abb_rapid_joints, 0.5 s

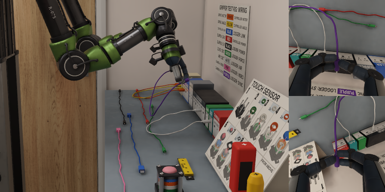R joints -16 12 108 -37 -111 -71, 581 -147 224, 42 12 -90, 17 96 21, 3, tips 0 -10 126, 12 9 130, -12 11 131. L joints -11 17 100 -42 -110 -89, 583 194 204, 20 -4 -98, -4 100 -5, 4, tips 0 12 127, 12 -9 130, -12 -10 130. Torso joints 774. Base. Camera 377 -1596 527, 4 97 -23, 100 -4 1
T_ROB_R: MoveAbsJ [-15.5,12.5,108.3,-37.4,-111.3,-70.7], vmax, fine, tool0;
T_ROB_R: g_MoveTo 2.6;
T_ROB_R: Set_thumb [0.0,-10.0,125.7];
T_ROB_R: Set_index [11.5,8.9,129.6];
T_ROB_R: Set_middle [-11.5,10.6,130.8];
T_ROB_L: MoveAbsJ [-11.0,16.6,100.2,-41.6,-110.0,-89.2], vmax, fine, tool0;
T_ROB_L: g_MoveTo 4.0;
T_ROB_L: Set_thumb [0.0,11.5,127.1];
T_ROB_L: Set_index [11.5,-9.0,129.5];
T_ROB_L: Set_middle [-11.5,-10.3,130.1];
Set_torso [773.7];
Set_base [0.0,0.0,0.0];

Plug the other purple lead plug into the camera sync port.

T_ROB_R: MoveAbsJ [-15.6,12.2,108.1,-37.3,-110.9,-70.4], vmax, fine, tool0;
T_ROB_R: g_MoveTo 0.0;
T_ROB_R: Set_thumb [0.0,-1.5,121.0];
T_ROB_R: Set_index [11.5,1.0,125.2];
T_ROB_R: Set_middle [-11.5,0.4,124.7];
T_ROB_L: MoveAbsJ [-10.9,16.5,99.8,-41.5,-109.6,-88.9], vmax, fine, tool0;
T_ROB_L: g_MoveTo 0.0;
T_ROB_L: Set_thumb [0.0,1.5,121.4];
T_ROB_L: Set_index [11.5,-0.5,124.8];
T_ROB_L: Set_middle [-11.5,-0.7,125.2];
Set_torso [721.0];
